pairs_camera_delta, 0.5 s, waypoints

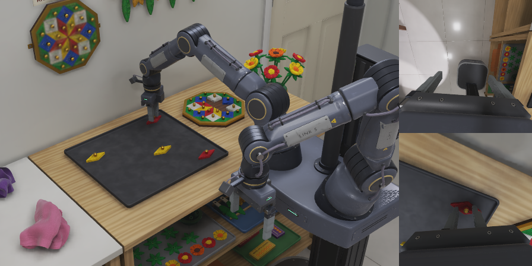R -186 -69 2206, 0 84 55, 38 -51 78, 31. L 124 212 1330, 0 83 55, -59 -45 67, 110. Base. Camera 1189, 0 -83 -55

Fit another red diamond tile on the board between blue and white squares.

R: position x=+0 y=+0 z=+0 grip=-23 | L: position x=+0 y=+0 z=+0 | base forward=+0 left=+0 turn_left=+0.0
